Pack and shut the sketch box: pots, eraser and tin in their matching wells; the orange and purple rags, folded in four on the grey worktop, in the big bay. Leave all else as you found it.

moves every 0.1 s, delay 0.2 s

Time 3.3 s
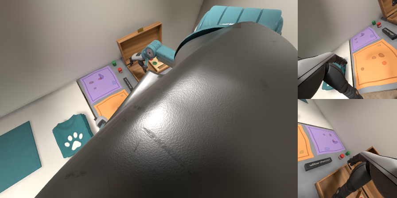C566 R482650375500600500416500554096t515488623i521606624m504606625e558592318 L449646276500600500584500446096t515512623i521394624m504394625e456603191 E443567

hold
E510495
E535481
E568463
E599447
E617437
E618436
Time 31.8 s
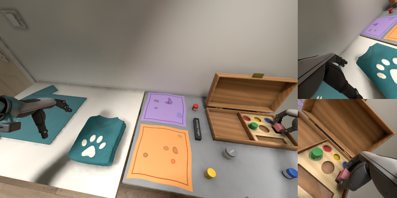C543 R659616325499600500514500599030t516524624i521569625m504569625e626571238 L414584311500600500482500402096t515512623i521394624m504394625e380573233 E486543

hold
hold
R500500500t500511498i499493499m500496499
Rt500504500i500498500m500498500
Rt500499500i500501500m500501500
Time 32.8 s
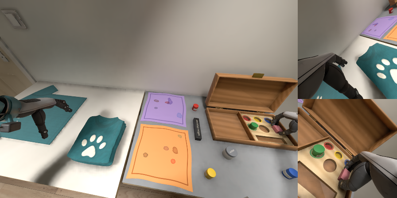C543 R659618325499600500514500599035t515522625i521571625m505572625e626572238 L414584311500600500482500402096t515512623i521394624m504394625e380573233 E486543

Rt500492500i500507500
Rt500497500m499504500
Rm499503500
hold
R500499500
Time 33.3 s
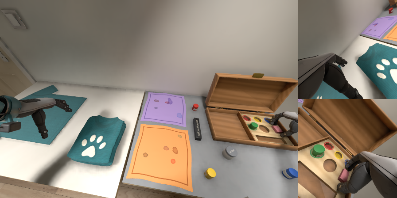C543 R659618325499600500514500599052t515513625i521580625m504581625e626572238 L414584311500600500482500402096t515512623i521394624m504394625e380573233 E486543

R500493500
R499486500m500499500
R495479500500499500500
R489475499500497500500
R474482497500493500500
R458492495500488500500m500499500
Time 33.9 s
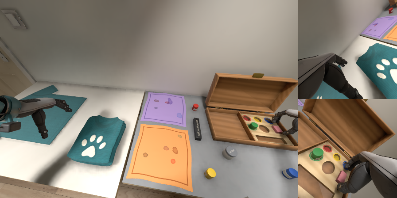C543 R658611325499600500513500599052t515514625i521580625m504581625e627570237 L414584311500600500482500402096t515512623i521394624m504394625e380573233 E486543

R447497494500485500500
R442498494500483501500
R439499494500482501500
R438498494500482501500e498501492
R438498494500482501500
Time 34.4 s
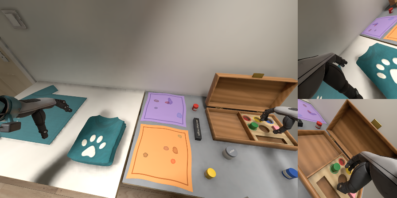C543 R633607323500600500488500599051t515514625i521580625m504580625e624574230 L414584311500600500482500402096t515512623i521394624m504394625e380573233 E486543

R439499494500482501500
R439499494500482500500
R438498494500482500500
R438498494500482501500
R439498494500482501500
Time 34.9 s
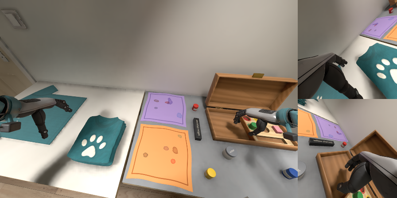C543 R601606319500600500457500590051t515514625i521580625m504580625e624573230 L414584311500600500482500402096t515512623i521394624m504394625e380573233 E486543

R439498494500482501500
R439498494500482501500
R438498494500483501500
R439498494500483501500
R446498495500484501500
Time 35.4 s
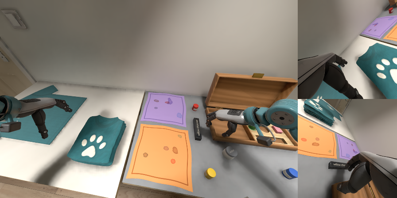C543 R568605315500600500430500571051t515514625i521580625m504580625e627569244 L414584311500600500482500402096t515512623i521394624m504394625e380573233 E486543

R455498496500487500500e496489543
R458499496500488500500e482518535
R451498496500486501500e467540535
R444498495500484501500e456544539
R440498495500483500500
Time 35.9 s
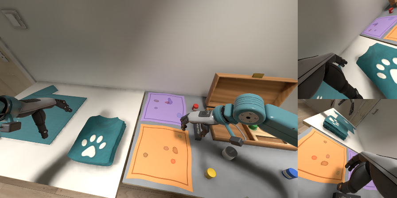C543 R541605312500600500414500551051t515514625i521580625m504580625e620572267 L414584311500600500482500402096t515512623i521394624m504394625e380573233 E486543

R440497495500483500500
R444497495500483501500
R451498495500485501500
R465498496500490501500
R478499497500494500500
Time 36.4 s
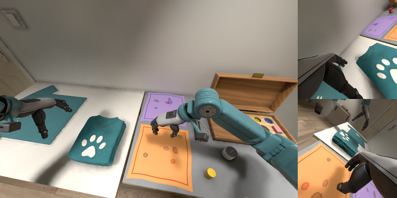C543 R511603309500600500402500522051t515514625i521580625m504580625e593586286 L414584311500600500482500402096t515512623i521394624m504394625e381573233 E486543

R490500499
hold
hold
R501500500500500501500
hold
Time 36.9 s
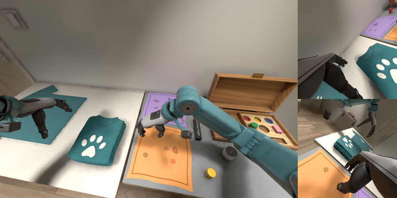C543 R502603308501600500401501514051t515514625i521580625m504580625e587587289 L414584311500600500482500402096t515512623i521394624m504394625e380573233 E486543

R500500500
B500499499
B499493491
B497483477
B494471461
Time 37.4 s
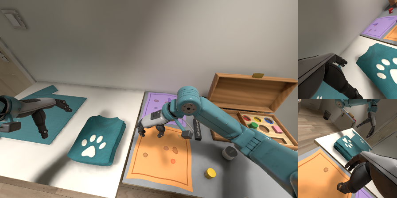C543 R502603308500600500401500514051t515514625i521580625m504580625e589587288 L414584311500600500482500402096t515512623i521394624m504394625e382573234 E486543

B491460448
B489453439
B488450434
B488450433
B489454437
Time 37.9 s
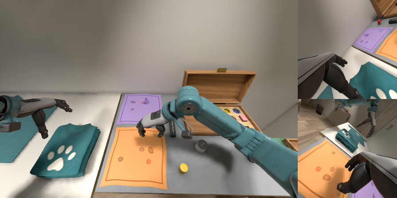C543 R502603308500600500401500514051t515514625i521580625m504580625e592587287 L414584311500600500482500402096t515512623i521394624m504394625e384573236 E486543

B490460445
B493468457
B496479472
B498492488
hold
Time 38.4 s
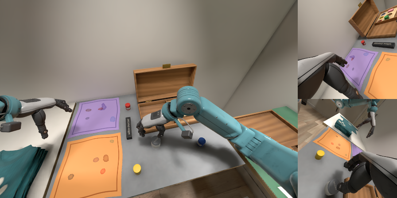C543 R502603308499600500401499514051t515514625i521580625m504580625e588587288 L414584311499600500482500402096t515512623i521394624m504394625e381573234 E486543

hold
hold
hold
hold
hold
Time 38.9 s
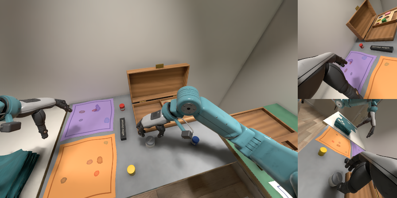C543 R502603308500600500401500514051t515514625i521580625m504580625e587587289 L414584311500600500482500402096t515512623i521394624m504394625e380573233 E486543

R499507500t500497500i500503500m500503500
R498515500
R497523499500499500500i500502500
R497528499
R498524500
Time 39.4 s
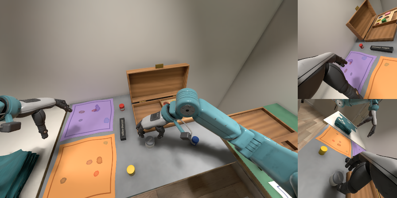C543 R502607308500600500401500514056t515511625i521583625m504582625e588589287 L414584311500600500482500402096t515512623i521394624m504394625e380573233 E486543

R500516500501500500500
R500508500
hold
R500500500
hold
